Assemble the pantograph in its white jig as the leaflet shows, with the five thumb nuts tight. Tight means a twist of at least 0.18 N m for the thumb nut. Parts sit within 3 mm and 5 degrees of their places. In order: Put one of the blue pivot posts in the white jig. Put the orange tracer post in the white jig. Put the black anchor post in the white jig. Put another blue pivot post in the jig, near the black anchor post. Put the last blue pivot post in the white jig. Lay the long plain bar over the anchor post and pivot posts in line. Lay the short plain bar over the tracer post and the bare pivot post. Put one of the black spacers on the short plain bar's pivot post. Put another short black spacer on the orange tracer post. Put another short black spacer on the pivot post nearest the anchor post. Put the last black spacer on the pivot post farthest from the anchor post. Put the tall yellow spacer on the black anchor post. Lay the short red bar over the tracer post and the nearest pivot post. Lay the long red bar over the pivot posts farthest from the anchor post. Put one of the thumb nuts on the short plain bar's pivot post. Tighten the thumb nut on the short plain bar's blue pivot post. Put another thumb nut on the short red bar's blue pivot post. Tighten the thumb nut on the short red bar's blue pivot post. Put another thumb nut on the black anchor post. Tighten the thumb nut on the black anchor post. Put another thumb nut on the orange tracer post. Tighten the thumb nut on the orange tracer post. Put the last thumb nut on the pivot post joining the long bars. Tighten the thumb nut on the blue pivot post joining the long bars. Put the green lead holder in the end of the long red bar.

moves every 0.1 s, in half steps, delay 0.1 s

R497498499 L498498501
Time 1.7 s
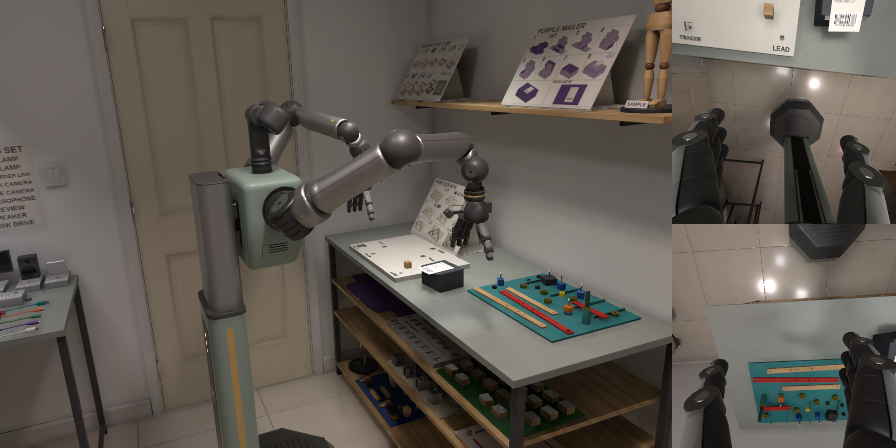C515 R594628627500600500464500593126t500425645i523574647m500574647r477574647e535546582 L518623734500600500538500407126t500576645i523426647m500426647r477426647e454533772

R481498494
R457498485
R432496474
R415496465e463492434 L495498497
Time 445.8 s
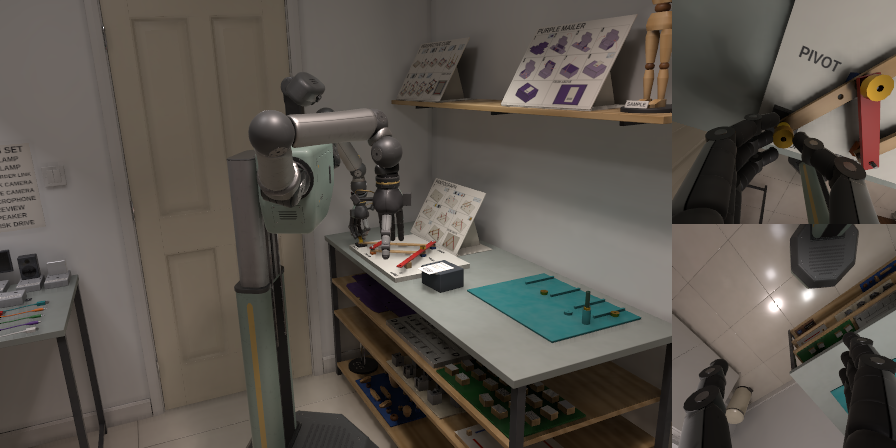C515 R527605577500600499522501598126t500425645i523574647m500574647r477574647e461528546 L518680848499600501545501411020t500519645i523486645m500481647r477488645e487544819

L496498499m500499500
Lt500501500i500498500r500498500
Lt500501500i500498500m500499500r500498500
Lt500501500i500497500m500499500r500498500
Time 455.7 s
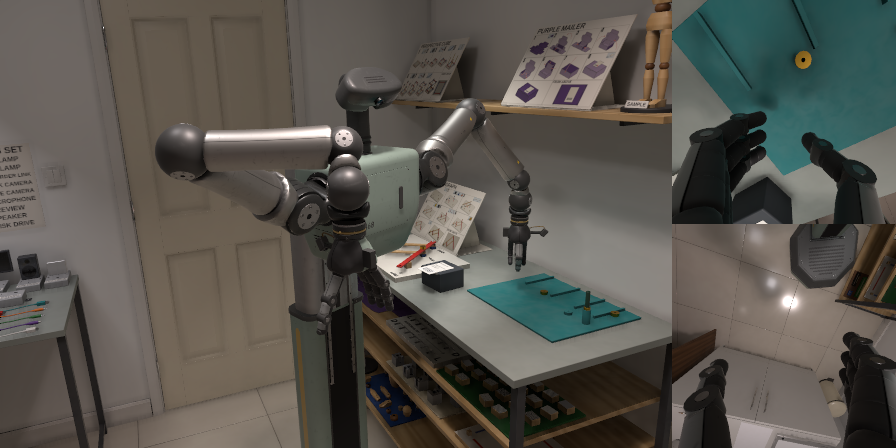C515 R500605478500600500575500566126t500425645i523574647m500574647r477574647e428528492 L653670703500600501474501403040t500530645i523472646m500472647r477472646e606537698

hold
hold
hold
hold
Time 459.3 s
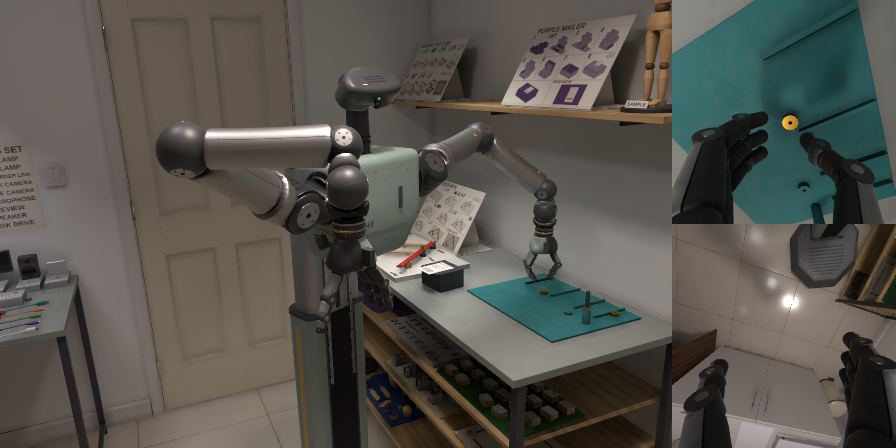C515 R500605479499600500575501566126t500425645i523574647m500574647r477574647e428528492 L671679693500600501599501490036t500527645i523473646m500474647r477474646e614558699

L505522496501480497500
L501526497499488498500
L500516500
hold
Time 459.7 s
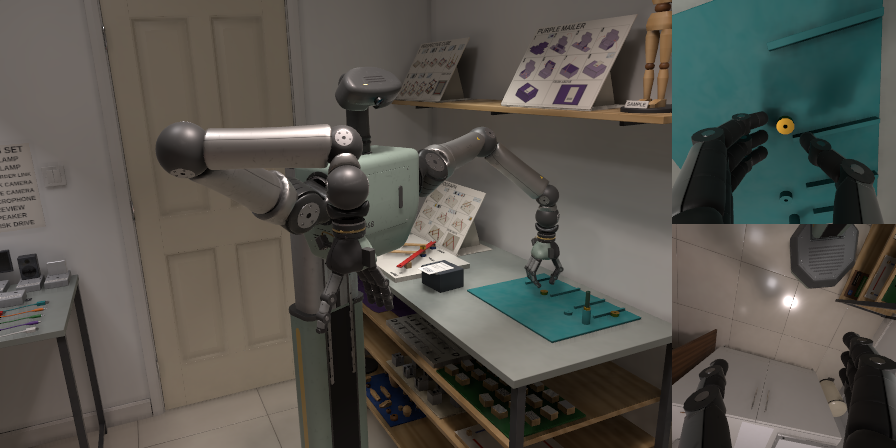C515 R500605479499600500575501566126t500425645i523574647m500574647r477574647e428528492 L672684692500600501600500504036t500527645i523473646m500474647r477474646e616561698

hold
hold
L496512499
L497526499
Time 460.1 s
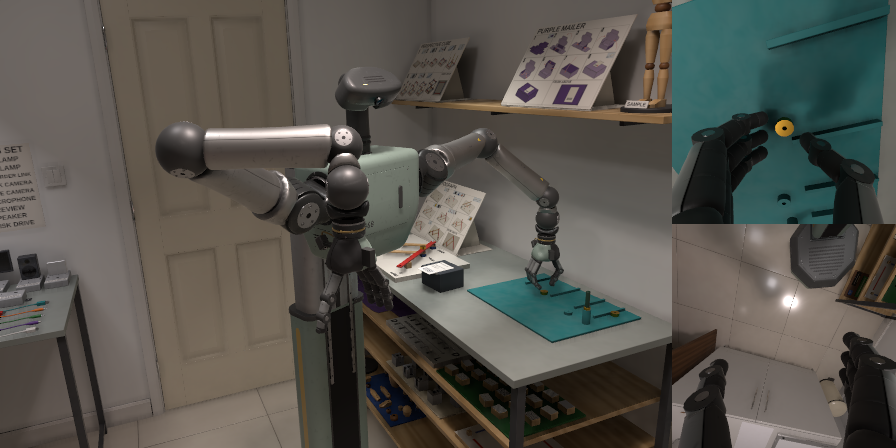C515 R500605479500600500575501566126t500425645i523574647m500574647r477574647e428528492 L672686692500600501600500504036t500527645i523473646m500474647r477474646e617561697

L497530499
L497524499
L496512501
L498504501
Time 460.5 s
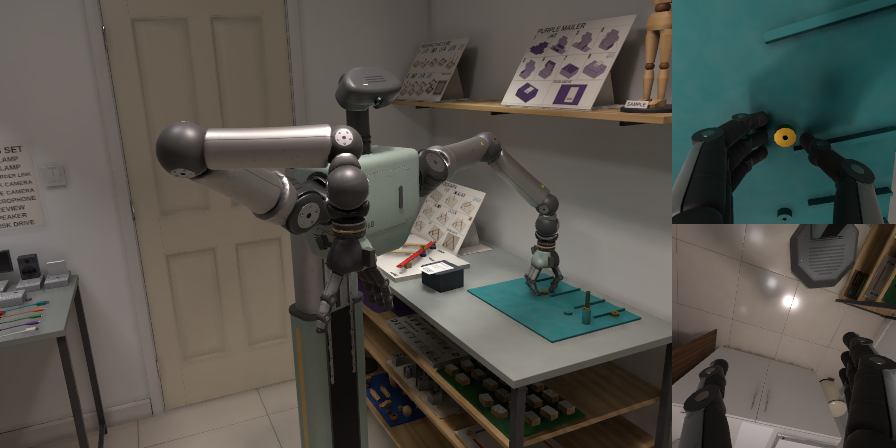C515 R500605479499600500575501566126t500425645i523574647m500574647r477574647e428528492 L672691692500600501600500504036t500527645i523473646m500474647r477474646e619564696

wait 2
Lt500498500i500501500m500502500r500501500
Lt500495500i500504500m500505500r500505500
Li500508500m500505500r500508500
Lt500495500i500510500m500505500r500504500
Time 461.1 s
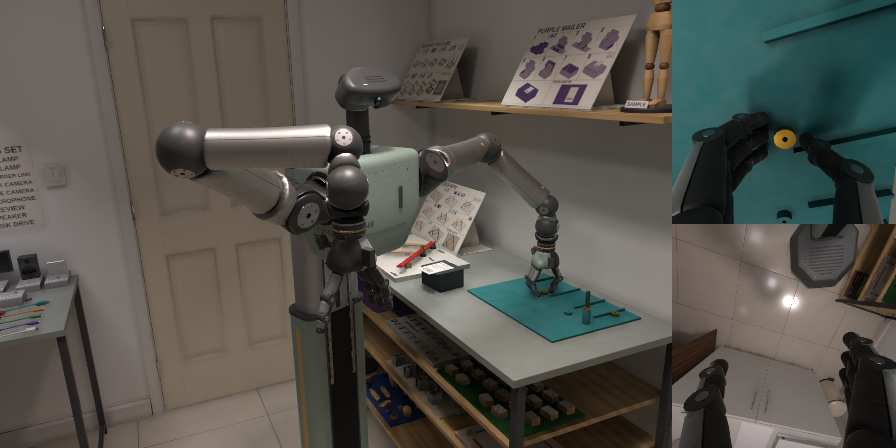C515 R500605479499600500575501566126t500425645i523574647m500574647r477574647e428528492 L672691692500600501600500504031t500525645i523475646m500477647r477476646e619565696

Lt500495500i500504500m500505500r500505500
Lt500495500i500504500m500505500r500504500
Lt500497499i500500501m500501500r500501500
Lt500494497i500503499m500503498r500502499
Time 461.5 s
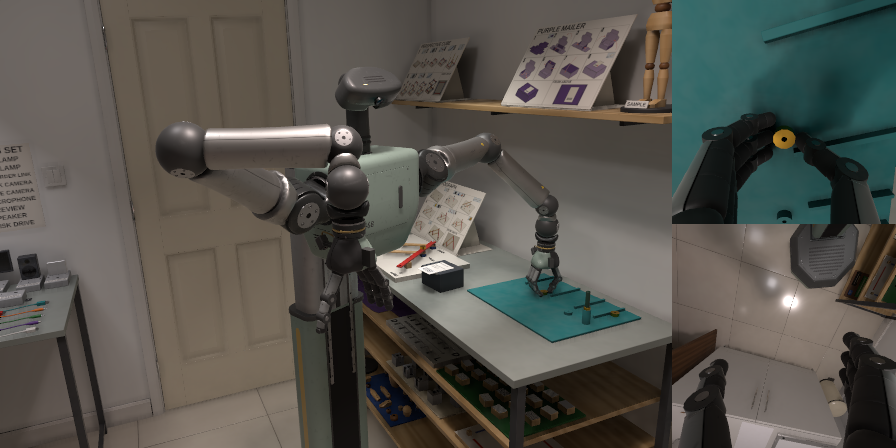C515 R500605479499600500575501566126t500425645i523574647m500574647r477574647e428528492 L672691692500600501600500504022t500521645i523482646m500481647r477482646e619565696

Lt500489496i500504499m500505498r500504499
Lt500489496i500505498m500507497r500505498
L497496499i500505499m500509498r500505499
L497488499i500504499m500511497
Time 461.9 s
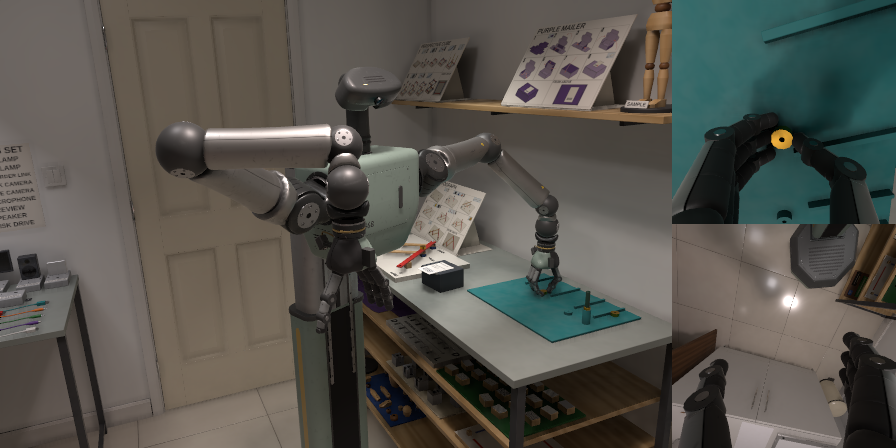C515 R500605479499600500575501566126t500425645i523574647m500574647r477574647e428528492 L672691692500600501600500504020t500516643i523486645m500479647r477486645e619565696

L498476501m500512497
L496460501m500513496r500502500
L496446501t500493498e482480514
L498436501r500501500
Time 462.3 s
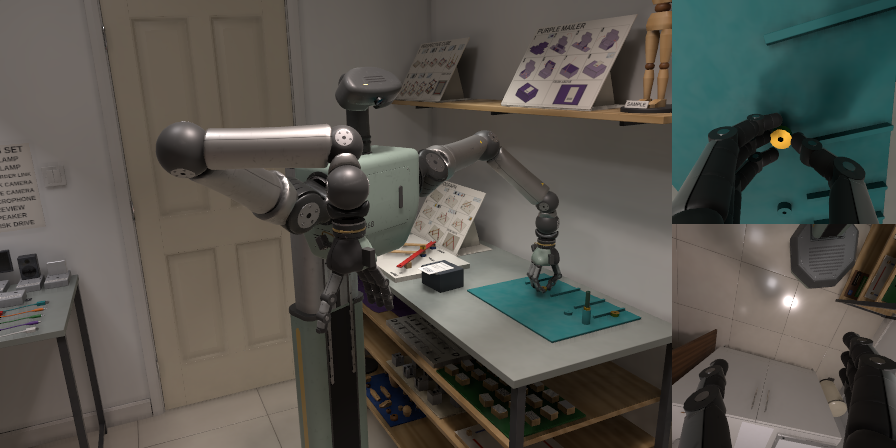C515 R500605479499600500575501566126t500425645i523574647m500574647r477574647e428528492 L672687692500600501600500504020t500516643i523489645m500479647r477488645e617562697

L498434501t500494498
L496444501t500494498
L498456501t500495499m500511497r500499500
L497476499i500499500
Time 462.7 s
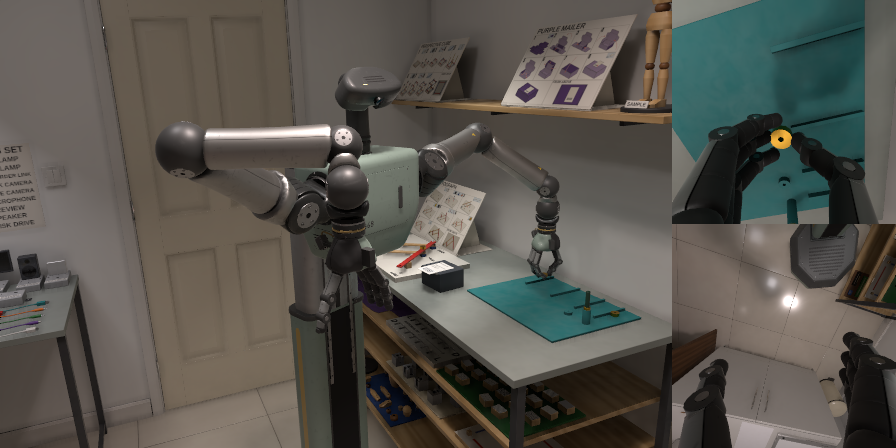C515 R500605479499600500575501566126t500425645i523574647m500574647r477574647e428528492 L672673692501600501600499504020t500516644i523489645m500479647r477489645e612555701

Lt500496499
Li500499501m500509498
Lm500508498r500499501
L498498501t500496499i500499501m500509498
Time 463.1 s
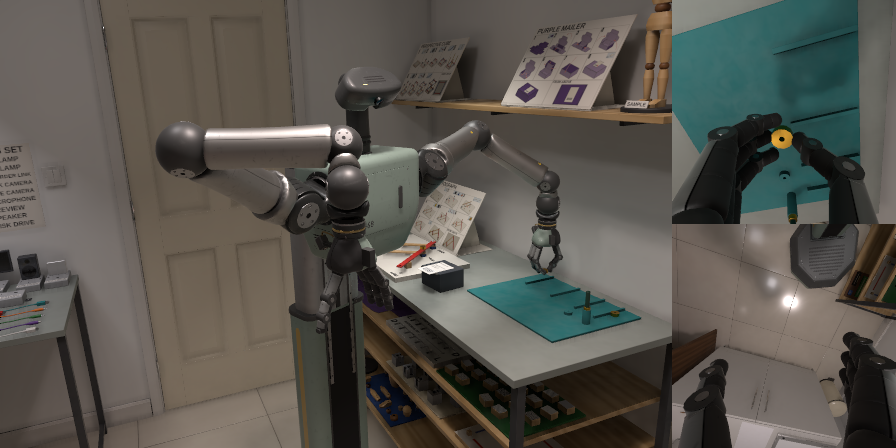C515 R500605479499600500575501566126t500425645i523574647m500574647r477574647e428528492 L672671692500600501600500504020t500517644i523488645m500480647r477488645e611555701

Lt500497499m500508498r500498501 B496501507
Li500499500 B489503518
Lt500498499m500507498 B481506532
Lt500498500i500498500m500506498r500499500 B473508544
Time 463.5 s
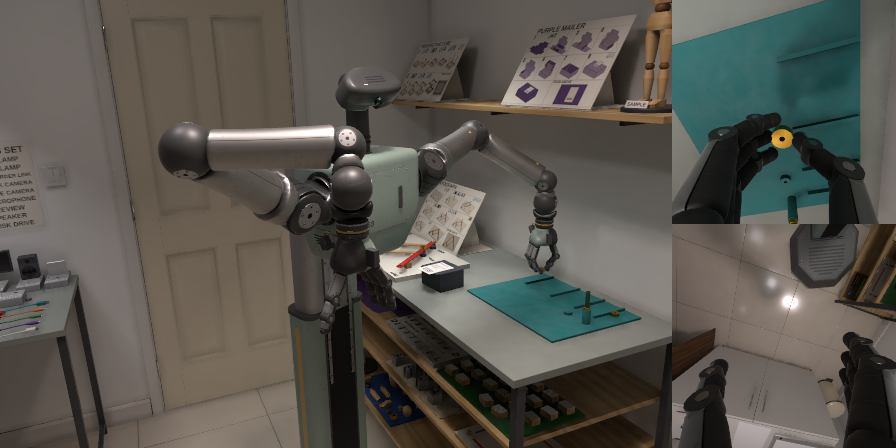C515 R504605481499600500573500569126t500425645i523574647m500574647r477574647e432528493 L668671700500600501600500507021t500518645i523487646m500480647r477487646e605555710

Lr500499500 B466509555
Li500499500m500507497 B461510563
Lt500496499m500507498 B458511569
B455511574
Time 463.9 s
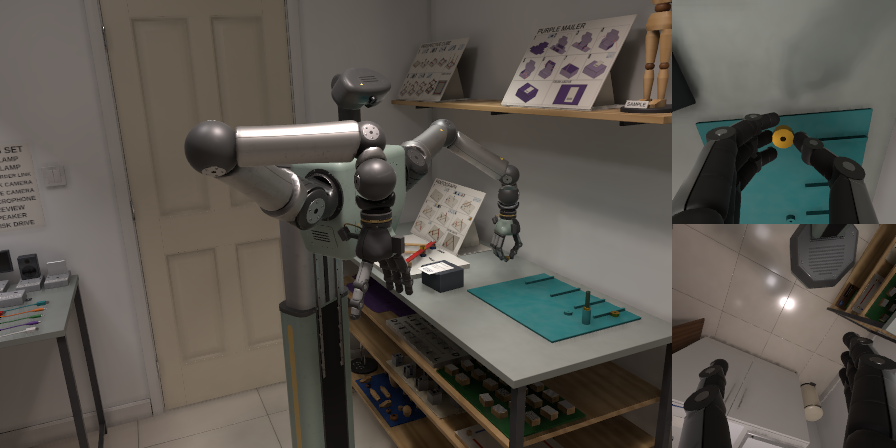C515 R517605498500600499560501580126t500425645i523574647m500574647r477574647e446528497 L642672742500600501597500524021t500519646i523486646m500481647r477486646e576555742

B454511576
B454511577
B457511572
Lm500506498 B459511568
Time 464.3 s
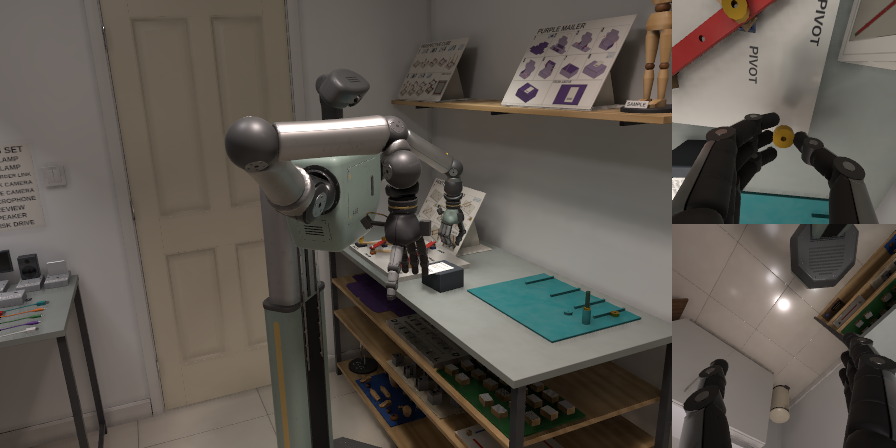C515 R532605522500600499540501592126t500425645i523574647m500574647r477574647e463528504 L598672787500600501589500546021t500519646i523486646m500481647r477486646e534555772

B464510559
B470508550
B477506539
B485504526
